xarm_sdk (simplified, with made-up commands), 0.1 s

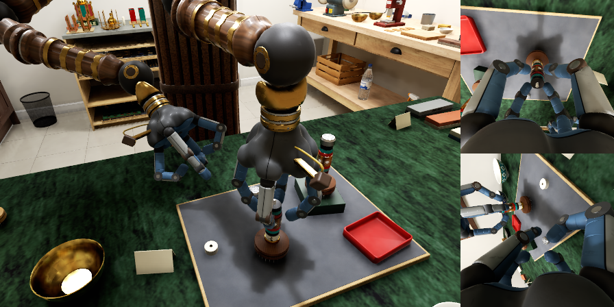R 721 106 122, 53 59 -62, -80 11 -58, 15, tips 0 0 178, 35 0 132, 0 34 132, -34 0 132. L 851 250 135, 0 0 -100, 94 -35 0, 44, tips 0 32 178, 31 0 178, 0 -32 178, -32 0 178. Base. Camera 1256 190 527, -83 -4 -55, -2 100 -3
right.set_servo_cartesian([721.2, 106.5, 122.5, -136.6, 31.9, -71.2])
right.set_gripper_position(63)
right.move_thumb(0.0, 0.1, 178.4)
right.move_index(34.5, 0.4, 132.2)
right.move_middle(0.0, 34.3, 132.5)
right.move_ring(-34.3, 0.1, 131.8)
left.set_servo_cartesian([851.1, 250.3, 135.2, -179.9, -0.1, 69.4])
left.set_gripper_position(193)
left.move_thumb(0.0, 32.2, 177.8)
left.move_index(31.4, -0.2, 178.0)
left.move_middle(-0.1, -31.8, 177.9)
left.move_ring(-32.0, -0.4, 177.6)
base.move(0.0, 0.0, 0.0)

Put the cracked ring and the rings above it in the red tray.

right.set_servo_cartesian([720.9, 106.3, 122.8, -136.6, 31.9, -71.1])
right.set_gripper_position(62)
right.move_index(34.6, 0.4, 132.1)
right.move_middle(0.0, 34.4, 132.4)
right.move_ring(-34.4, 0.1, 131.7)
left.set_servo_cartesian([850.9, 250.1, 103.3, -180.2, -0.2, 69.3])
left.set_gripper_position(172)
left.move_thumb(0.0, 29.6, 179.1)
left.move_index(29.6, -0.2, 178.9)
left.move_middle(-0.1, -29.4, 178.8)
left.move_ring(-29.5, -0.4, 178.9)
